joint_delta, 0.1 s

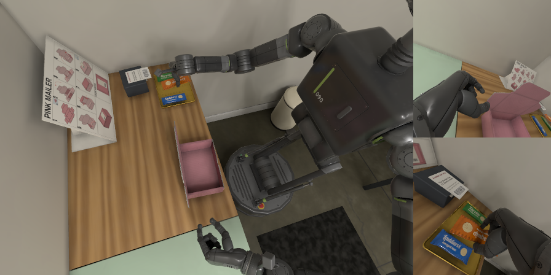R joints 28 31 -14 92 -5 -112 83, 470 -441 906, 1 -2 -100, 8 -100 2, 24, tips 15 19 124, 15 73 125, 7 44 70, -10 41 62, -21 40 56. L joints 35 63 -49 98 122 -17 18, 518 215 1006, 14 -92 -37, -99 -15 0, 13, tips 15 -27 124, 15 -66 126, 7 -44 75, -10 -40 66, -22 -39 60. Torso joints 360. Base. Camera 561 227 1665, -17 -40 -90, -96 29 6

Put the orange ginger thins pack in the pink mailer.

R462492456610498506458485t500502499i500496500m500500500r500500500l501500501 L500500500500500500500501t500500500i500500500m500500500r500500501l501500500 B500500500
